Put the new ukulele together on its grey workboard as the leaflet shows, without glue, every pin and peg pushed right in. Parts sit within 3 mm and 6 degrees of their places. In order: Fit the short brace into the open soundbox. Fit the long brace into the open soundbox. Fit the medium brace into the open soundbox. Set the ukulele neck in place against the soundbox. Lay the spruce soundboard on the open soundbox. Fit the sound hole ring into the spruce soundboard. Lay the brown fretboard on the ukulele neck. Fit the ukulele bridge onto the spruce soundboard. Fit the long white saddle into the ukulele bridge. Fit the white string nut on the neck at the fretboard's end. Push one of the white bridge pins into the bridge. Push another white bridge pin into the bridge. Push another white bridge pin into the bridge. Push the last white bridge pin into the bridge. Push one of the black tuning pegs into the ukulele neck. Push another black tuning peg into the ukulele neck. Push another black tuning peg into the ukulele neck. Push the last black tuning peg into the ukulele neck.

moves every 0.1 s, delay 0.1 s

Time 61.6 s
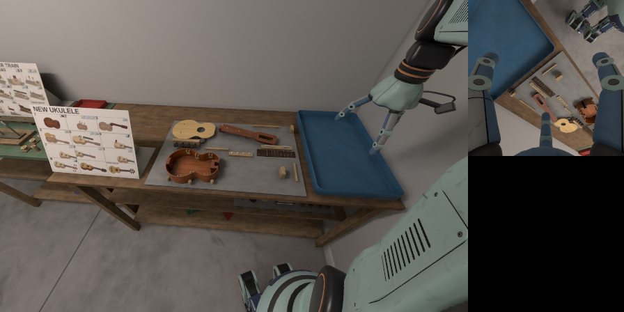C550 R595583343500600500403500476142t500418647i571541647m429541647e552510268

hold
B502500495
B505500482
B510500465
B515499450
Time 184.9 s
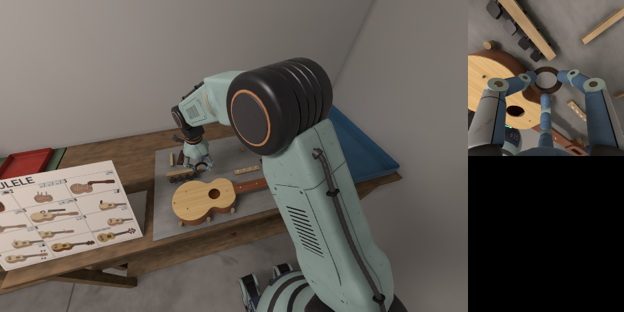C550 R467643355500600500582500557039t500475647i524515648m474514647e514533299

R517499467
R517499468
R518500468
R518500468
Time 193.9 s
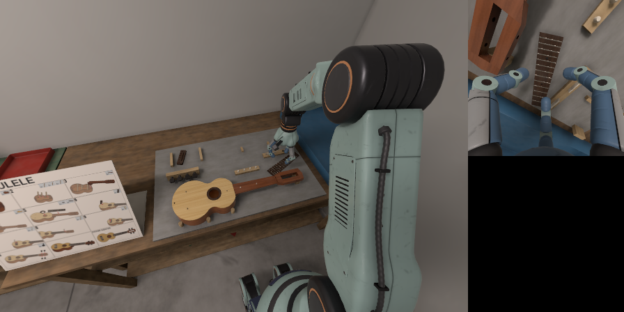C550 R556649375503600495453506588059t500462646i533519646m468519646e549532309

R508520509505479504500
R503518503502492501500
R501511500
R500504499
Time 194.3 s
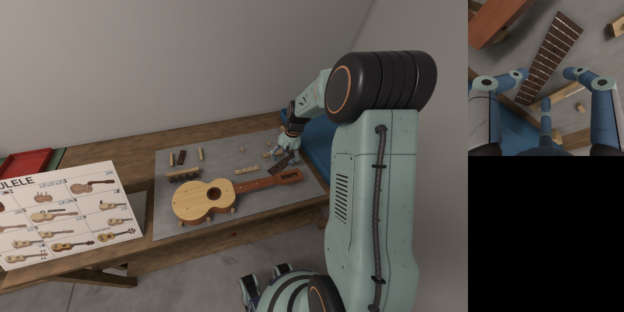C550 R558656377500600500436500577059t500462646i533519646m468519646e551535312

hold
hold
R501506500
R502511500
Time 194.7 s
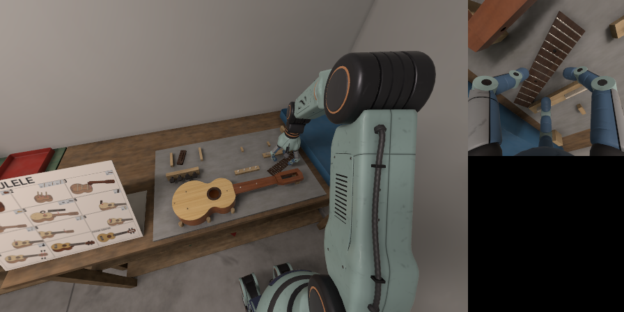C550 R558658377500600500437500577059t500462646i533519646m468519646e551536313

R501512500
R500509500
R500505500
hold
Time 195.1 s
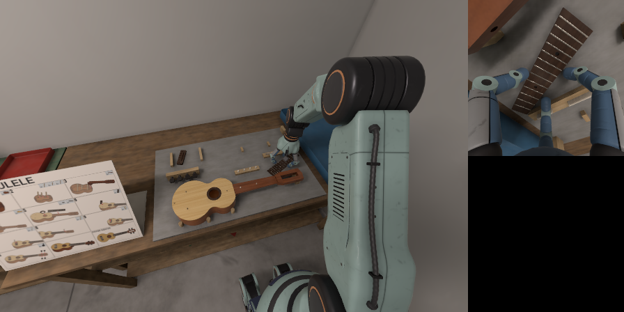C550 R559662377500600500437500577059t500462646i533519646m468519646e552537314

hold
R500501500t500505500i495497500m505497500
Rt500511500i490494500m510494500
R500501500t500511500i490494500m510494500
Rt500498500i490494500m510494500
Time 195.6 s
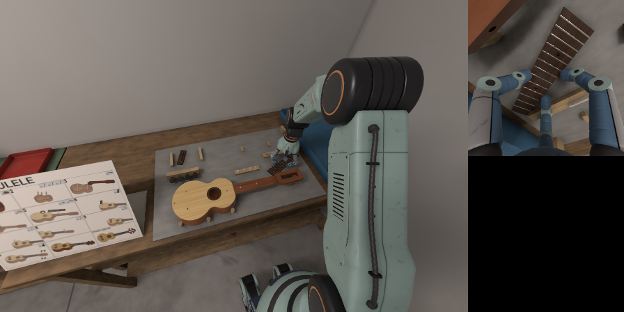C550 R559662377500600500437500577043t500470646i526516647m475514647e552538315

Ri489493500m501499500
Rt500503499i497497498m503498498
Rt500508499i497498497m504498498
hold
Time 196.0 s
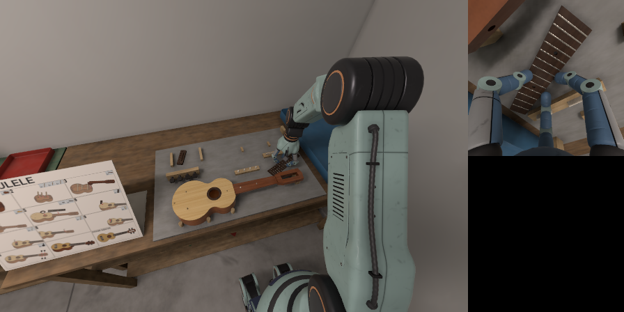C550 R559662377500600500437500577036t500470646i520514646m479513646e552538315

hold
hold
R499501500
R499500500
R500498500
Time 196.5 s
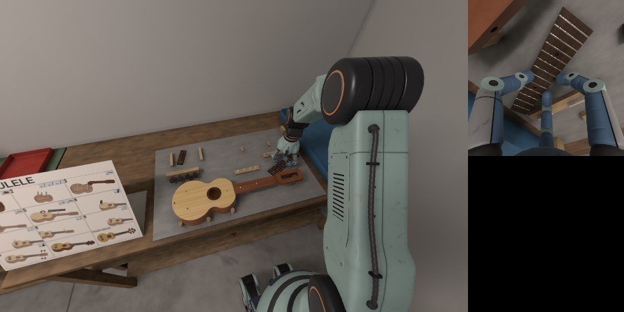C550 R559662377500600500437501577035t500471646i519514645m481513646e552537314

R500492500
R500484500
R499474499
R497467498500501500500
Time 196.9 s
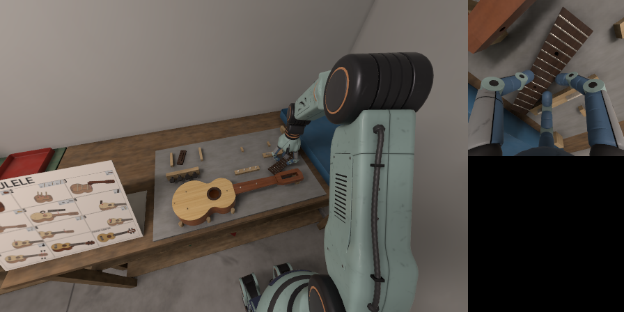C550 R558655377500600500437500577035t500471647i519514645m481513646e551534311

R490469492500504500500
R481474486500506500500
R475484481500507500500
R471493478500508500500
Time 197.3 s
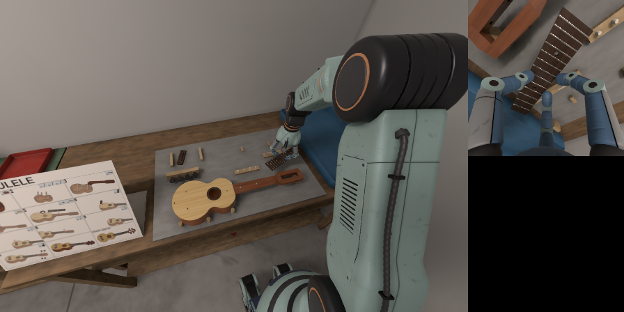C550 R551643371500600501443500582035t500471647i519514645m481513646e548526302

R470498478499509500500
R470498478499509501500
R469498477500509501500
R470498477500509500500
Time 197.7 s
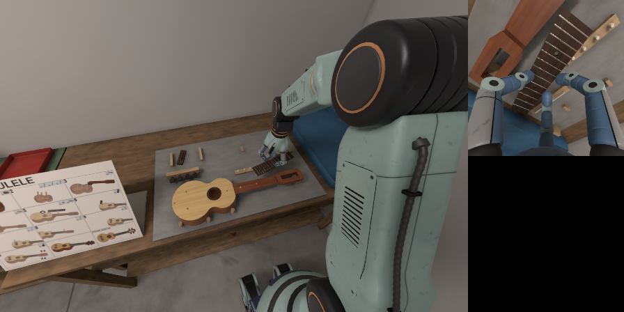C550 R537642361500600501455500589035t500471647i519514645m481513646e543522295

R469499477499509500500
R469499477499509500500
R470499478499509501500
R472498479500509501500
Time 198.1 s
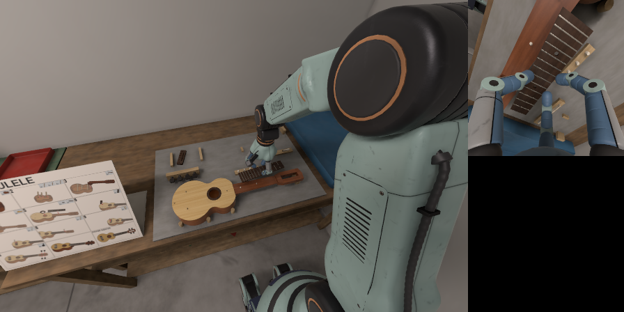C550 R525642353501600500466500594035t500471647i519514645m481513646e540519291

R477499483500507500500
R484499489500504500500
R492500494499502501500
R498500498499501501500
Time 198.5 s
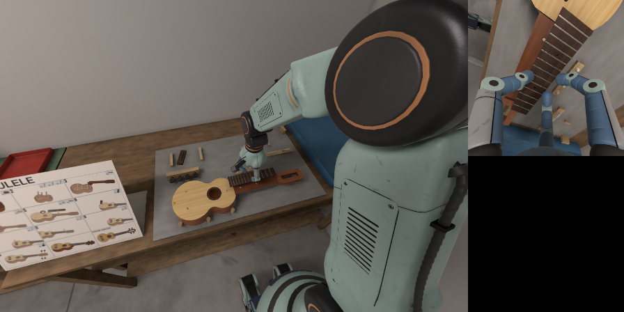C550 R516641346501600500475500597035t500471647i519514645m481513646e537518287

hold
hold
R502501493499500500500
R503503486497499499500
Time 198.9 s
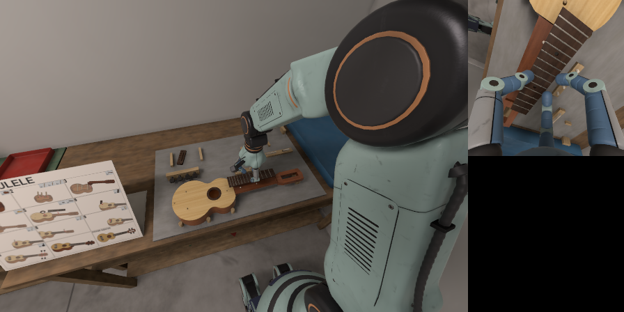C550 R517642345500600499475501597035t500471647i519514645m481513646e537517286

R503508488
R502511493
R501510497499500500500
R500507499
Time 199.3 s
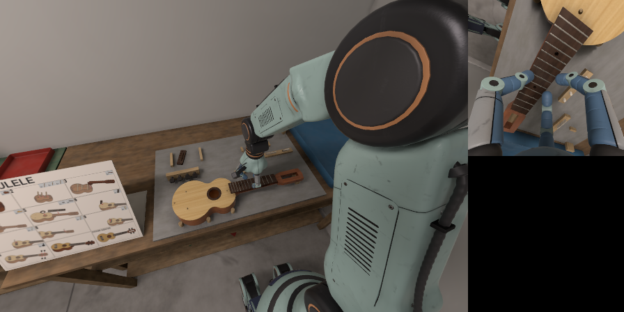C550 R518646341501600497475504597035t500471647i519514645m481513646e537518287

R500505500
R500504500
hold
hold
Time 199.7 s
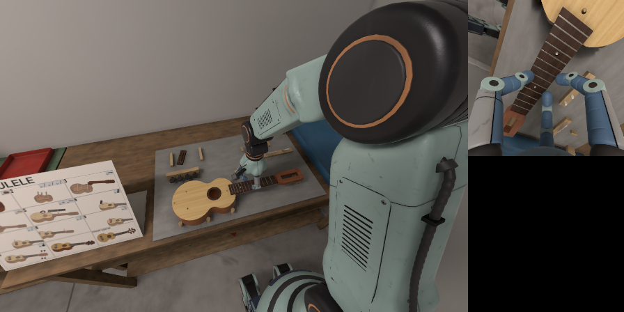C550 R517647341501600496475504597035t500471647i519514645m481513646e536519288

Rt500505499i500497500m500498500
Rt500501499i504499500m496500500
Rt500498500i508501501m492502501
Rt500496500i509502501m491503501
R500501500i508502502m493503501
Rt500496501i504502501
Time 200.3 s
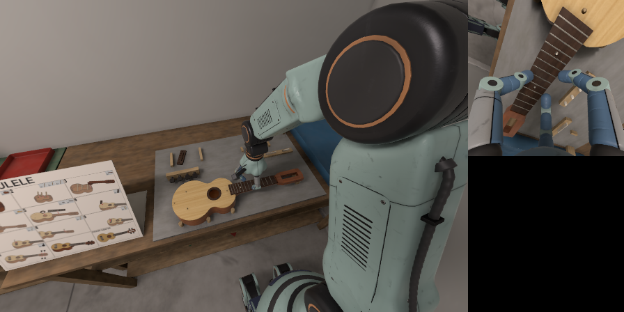C550 R517647341501600496475504597047t500469646i528516646m473516646e536519288

Rt500496501i501501500
hold
Rt500496501
hold
R500498500t500496501
R500491500
R492487504501506500500t500500501
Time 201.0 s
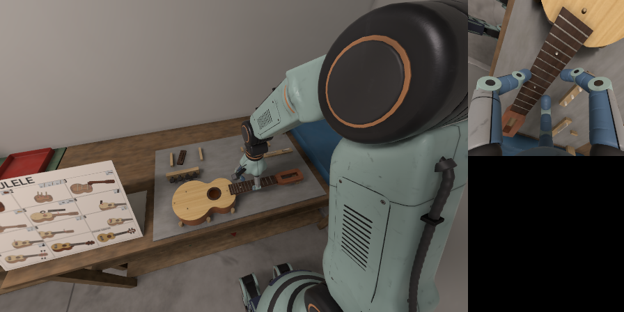C550 R517646341501600496475504597052t500465647i528517647m471516647e537518287

R478488511501515499500t500502500
R464495520500524499500
R453502526501532500500t500502499
R447507529501536500500
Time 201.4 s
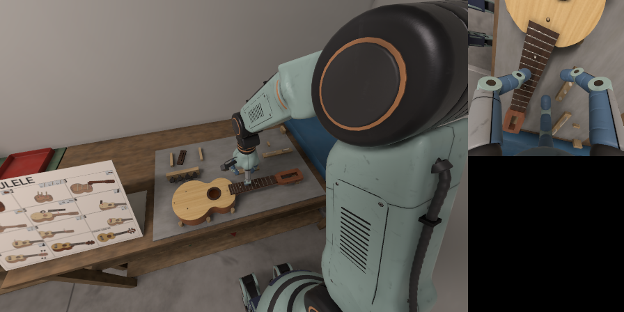C550 R509642346502600497495503600051t500466647i528517647m471516647e533520290

R445508529501537500500
R445508530502537500500
R445508530502537500500
R444508530502538501500
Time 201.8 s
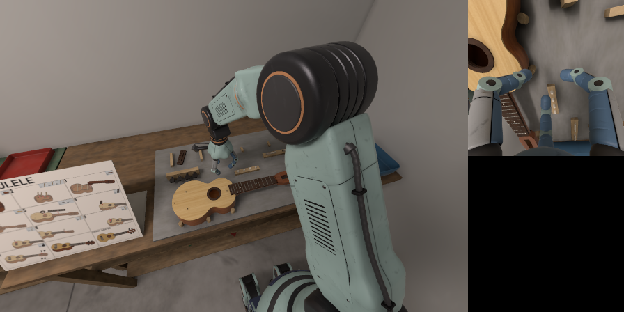C550 R482646360502600498555501584050t500467647i528517647m471516647e518534303

R445508530502538501500
R445508530501537501500
R444509530501537501500
R448508528502535501500
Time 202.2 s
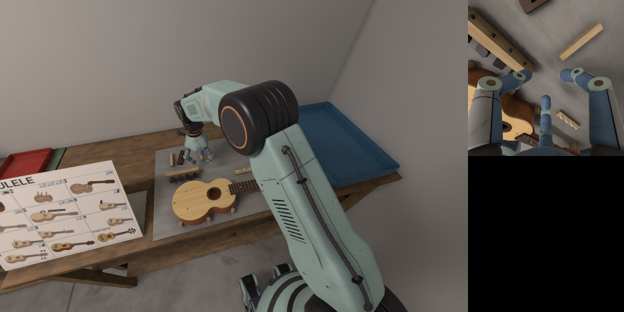C550 R458650374501600498591500540050t500467647i528517647m471516647e504554312

R454507525502531501500
R464508520501525501500
R479512512501515501500
R490512507501507501500
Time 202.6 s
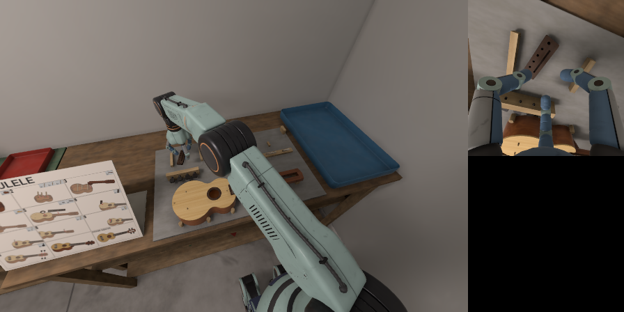C550 R441653382501600499600499502050t500467647i528517647m471516647e495575316

R496506503501503501500
R499502501
hold
hold
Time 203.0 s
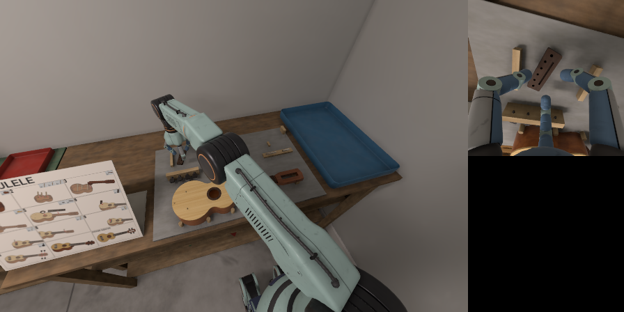C550 R439656384500600500600500495050t500467647i528517647m471516647e493582317

R500507499t500501500i499499500m502499500
R500513498500499500500t500507498i492495497m509495497
R499513499t500504500i496498500m504498500
R499509500t500507498i492495497m508495497
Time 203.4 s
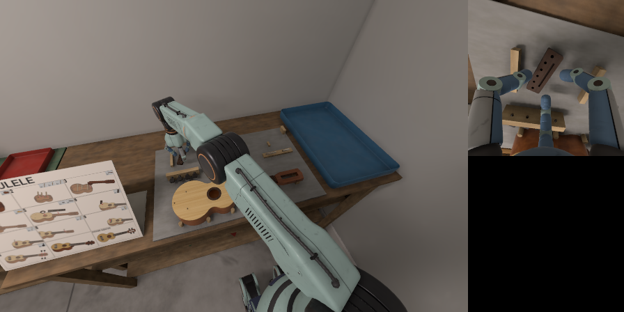C550 R439659384500600500600500495045t500469646i526515646m474515646e493582317

R500505500t500498501i502501501m499501501
Rt500505499i493496498m507496498
Rt500498501i503502502m496502502
hold
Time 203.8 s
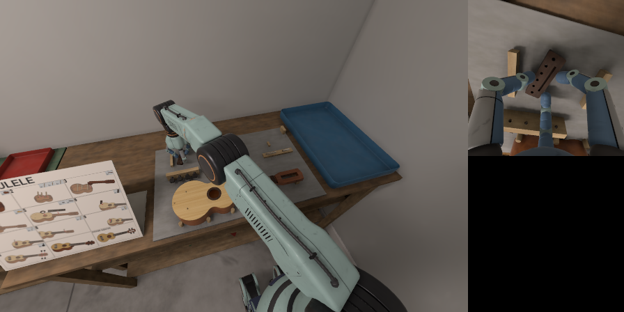C550 R439661384500600500600500496035t500473646i522513645m479512645e493583317

hold
Rt500505501i496498501m505498501
Rt500511500i490494500m511494500
Rt500512500i489494500m511494500
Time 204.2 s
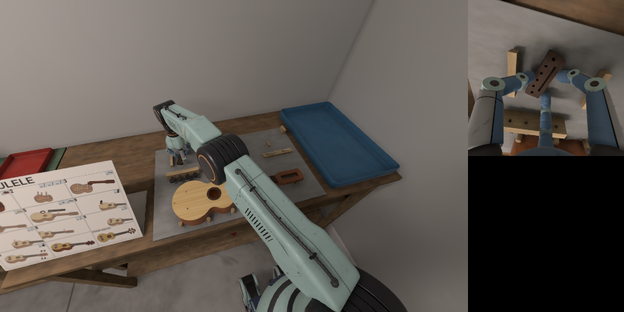C550 R439661384500600500600500496035t500475647i522513647m478513647e493583317

Rt500503499i497498499m503498499
Rt500502498i496496496m505496496
hold
R500500500i497496498
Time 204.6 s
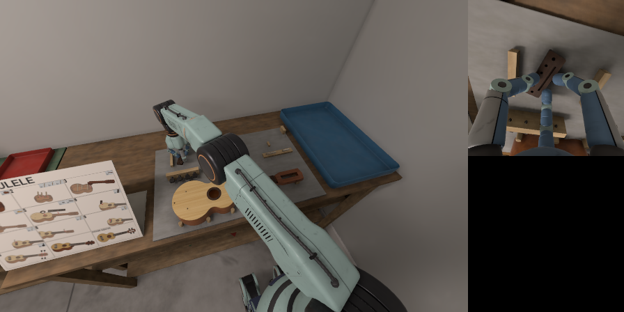C550 R439661384500600500600500496023t500479646i516511646m485511646e493582317

R500494500
R500485499
R501473495
R504465489500499500500
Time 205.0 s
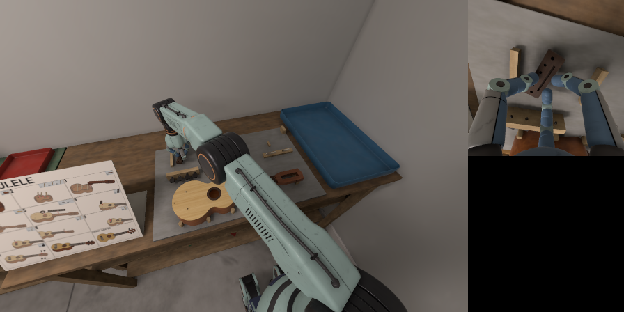C550 R439658384500600500600500496021t500479646i514510645m487510645e494580317

R508470476500496500500
R513481462500495500500
R516489453499494499500
R518493447499493499500
